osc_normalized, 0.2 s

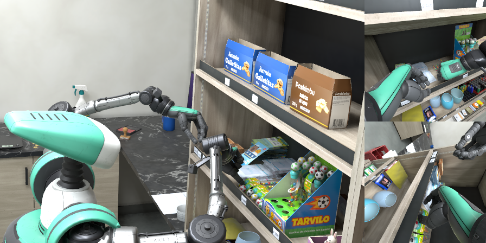R 569 64 29, 64 -10 -76, 15 99 -1, 18, tips 15 24 125, 15 70 125, 6 43 74, -10 41 66, -22 39 59. L 472 196 124, 20 -56 -81, -95 10 -30, 5, tips 15 -37 125, 21 -57 125, 4 -57 125, -13 -57 122, -28 -60 109. Base. Camera -201 -1465 745, 33 89 -30, 94 -33 5

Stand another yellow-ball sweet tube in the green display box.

[0.013, 0.038, -0.004, 0.000, 0.000, 0.000, 0.61, 0.000, 0.000, 0.000, 0.000, 0.000, 0.000, 0.000, 0.000, 0.000, 0.000, 0.000, 0.000, 0.000, 0.000, 0.000, 0.000, 0.000, 0.000, 0.000, 0.000, 0.000, 0.89, 0.000, 0.000, 0.000, 0.000, 0.000, 0.000, 0.000, 0.000, 0.000, 0.000, 0.000, 0.000, 0.000, 0.000, 0.000, 0.000, 0.000, 0.000]
